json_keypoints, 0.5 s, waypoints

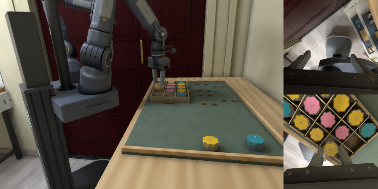R 321 -310 934, 0 0 -100, -9 -100 0, 43. L 308 163 1097, 0 0 -100, 0 -100 0, 110. Base. Camera -286 -938 1166, 59 74 -32, 77 -63 -5
{"right": {"points": [320.9, -309.9, 1053.6, 324.0, -278.2, 933.7, 318.2, -341.1, 933.5]}, "left": {"points": [307.8, 162.8, 1216.6, 307.6, 97.9, 1096.5, 307.6, 227.9, 1096.6]}, "base": [0.0, 0.0, 0.000]}

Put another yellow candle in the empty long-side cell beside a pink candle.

{"right": {"points": [320.3, -309.3, 1037.7, 322.9, -282.7, 917.7, 318.0, -335.6, 917.6]}, "left": {"points": [307.8, 162.7, 1216.5, 307.6, 97.8, 1096.5, 307.7, 227.8, 1096.6]}, "base": [0.0, 0.1, 0.000]}
